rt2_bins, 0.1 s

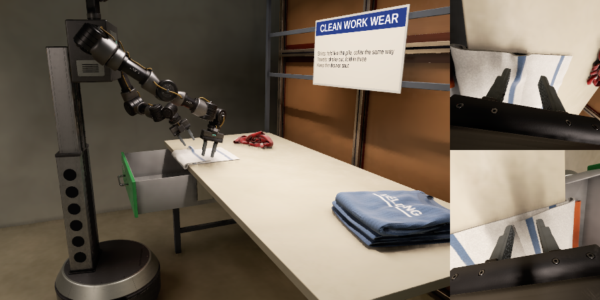R 568 -108 866, -25 -5 -97, -95 -20 26, 40. L 485 136 886, 48 8 -87, 86 13 49, 50. Base. Camera 378 -1897 1340, 15 96 -24, 99 -16 -1

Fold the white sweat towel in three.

0 130 128 133 129 122 128 163 128 128 132 128 126 128 140 128 128 128
